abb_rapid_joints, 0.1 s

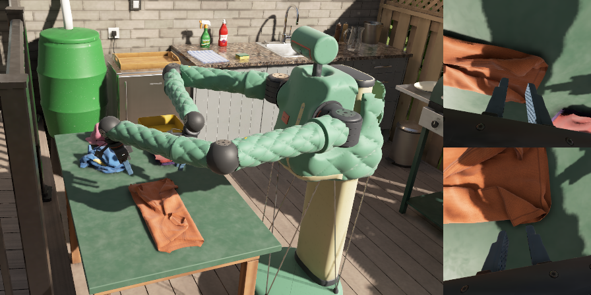R joints 89 46 -97 131 -114 83 81, 625 -116 910, 31 2 -95, 10 -99 2, 28. L joints 89 10 -92 69 -74 96 -121, 843 -113 930, -33 -1 -94, 0 -100 1, 28. Torso joints 625. Base. Camera 1233 1520 1856, -40 -81 -44, -91 41 7
T_ROB_R: MoveAbsJ [89.0,46.5,-96.7,131.3,-114.0,82.7,81.1], vmax, fine, tool0;
T_ROB_R: g_MoveTo 28.4;
T_ROB_L: MoveAbsJ [88.9,9.9,-92.4,68.7,-73.9,96.3,-120.7], vmax, fine, tool0;
T_ROB_L: g_MoveTo 27.6;
Set_torso [624.7];
Set_base [0.0,0.0,0.0];

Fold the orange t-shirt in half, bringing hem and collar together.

T_ROB_R: MoveAbsJ [89.3,46.3,-96.8,129.6,-109.8,81.3,70.7], vmax, fine, tool0;
T_ROB_L: MoveAbsJ [88.8,10.0,-92.8,70.5,-74.5,95.6,-119.1], vmax, fine, tool0;
T_ROB_L: g_MoveTo 30.6;
Set_base [0.0,-0.1,0.0];
